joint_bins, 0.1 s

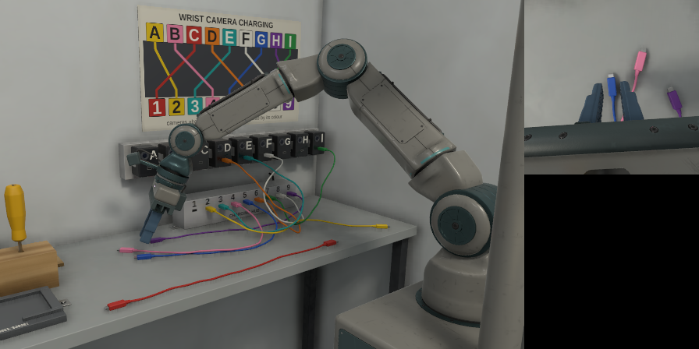R joints -4 45 44 90 -27 36 -16, 573 383 54, 16 38 -91, 93 -37 1, 22. Torso joints 457. Camera -347 766 401, 78 -59 -21, -60 -80 2

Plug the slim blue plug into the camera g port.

128 128 128 128 128 127 128 50 128
